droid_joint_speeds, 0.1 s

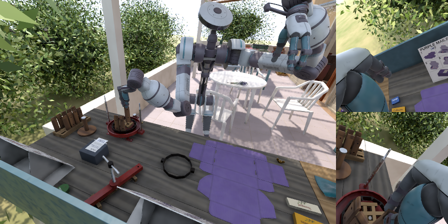R joints 53 -7 36 108 -84 -115 53, 496 -555 270, -7 -6 -100, -69 -72 9, 3, tips 21 46 153, 30 68 155, 6 70 154. L joints 102 42 -48 103 65 -109 47, 693 201 634, 0 0 -100, -100 0 0, 119, tips 21 14 152, 30 -130 154, 6 -130 154. Torso joints 540. Base. Camera 1367 -175 743, -87 -9 -49, -13 99 4

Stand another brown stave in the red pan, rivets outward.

[-0.17, 0.02, -0.01, -0.07, 0.20, -0.01, 0.20, 1.00, 0.000, 0.000, 0.000, 0.000, 0.000, 0.000, 0.000, 0.000, 0.000, -0.01, -0.01, -0.01, 0.00, 0.00, 0.00, 0.01, 0.00, 0.000, 0.000, 0.000, 0.000, 0.000, 0.000, 0.000, 0.000, 0.000, 0.003, 0.000, 0.000, 0.00]
